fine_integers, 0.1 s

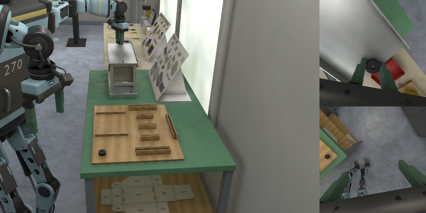R 425 -323 328, 0 0 -100, 0 -100 0, 110. L 128 817 208, 0 0 -100, -87 49 0, 28. Base. Camera 930 -980 772, -25 86 -45, 95 31 5
42475,-32260,32792,-31399,-4,-29,11000,12802,81701,20817,-15827,27130,-15,2838,0,0,0

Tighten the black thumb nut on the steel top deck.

42495,-32272,32765,-31402,-4,-21,11000,12848,81622,20817,-15827,27130,-21,2239,2,-3,-1
